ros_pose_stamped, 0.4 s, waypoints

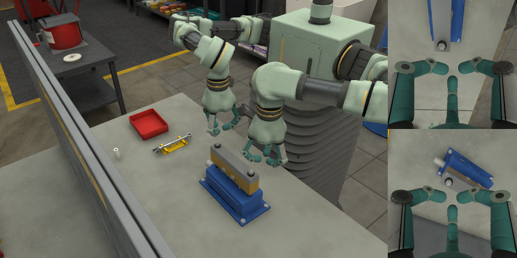R 467 43 222, 0 0 -100, -1 100 0, 19, tips 0 -20 131, 14 8 131, -14 8 131. L 445 209 211, 0 0 -100, -84 -54 0, 18, tips 0 19 131, 14 -8 130, -14 -8 130. Base. Camera 893 621 777, -40 -69 -60, -83 55 -7
right_pose: {position: {x: 0.4666, y: 0.0427, z: 0.2224}, orientation: {x: 0.004, y: -1.000, z: 0.001, w: 0.002}}
right_gripper: {position: 0.0190}
right_thumb: {thumb_x: 0.0000, thumb_y: -0.0197, thumb_z: 0.1315}
right_index: {index_x: 0.0144, index_y: 0.0080, index_z: 0.1310}
right_middle: {middle_x: -0.0140, middle_y: 0.0084, middle_z: 0.1310}
left_pose: {position: {x: 0.4453, y: 0.2095, z: 0.2115}, orientation: {x: 0.877, y: -0.480, z: 0.000, w: 0.002}}
left_gripper: {position: 0.0178}
left_thumb: {thumb_x: 0.0000, thumb_y: 0.0194, thumb_z: 0.1311}
left_index: {index_x: 0.0137, index_y: -0.0076, index_z: 0.1304}
left_middle: {middle_x: -0.0137, middle_y: -0.0076, middle_z: 0.1304}
base: {forward: 0.0000, left: 0.0000, turn_left: 0.000}

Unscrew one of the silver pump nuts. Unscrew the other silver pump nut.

right_pose: {position: {x: 0.4716, y: 0.0391, z: 0.2032}, orientation: {x: 0.004, y: -1.000, z: -0.001, w: -0.001}}
right_gripper: {position: 0.0230}
right_thumb: {thumb_x: 0.0000, thumb_y: -0.0201, thumb_z: 0.1327}
right_index: {index_x: 0.0175, index_y: 0.0097, index_z: 0.1325}
right_middle: {middle_x: -0.0170, middle_y: 0.0102, middle_z: 0.1325}
left_pose: {position: {x: 0.4606, y: 0.1960, z: 0.2027}, orientation: {x: 0.868, y: -0.497, z: 0.001, w: 0.000}}
left_gripper: {position: 0.0237}
left_thumb: {thumb_x: 0.0000, thumb_y: 0.0202, thumb_z: 0.1324}
left_index: {index_x: 0.0177, index_y: -0.0098, index_z: 0.1325}
left_middle: {middle_x: -0.0177, middle_y: -0.0098, middle_z: 0.1325}
base: {forward: 0.0001, left: 0.0000, turn_left: 0.000}
